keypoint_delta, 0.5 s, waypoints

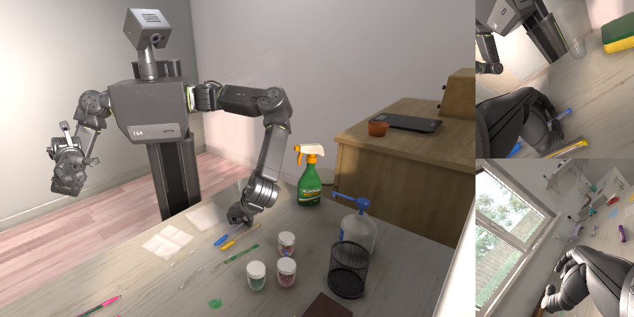R -358 256 534, 96 0 -28, -28 15 -95, 14, tips 14 21 91, 14 58 92, 5 36 63, -9 33 56, -18 32 50. L -9 537 664, 7 99 9, 77 0 -64, 0, tips 14 -31 89, 17 -45 91, 5 -36 59, -9 -33 53, -18 -33 48. Camera 537, -2 42 91, 100 5 0

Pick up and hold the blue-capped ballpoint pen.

R513507486501517507506513518t500503499i501495500m500500499r500501499l501500500 L488477523521494452521502463t501490495i501511494m500500496r500500497l500500497
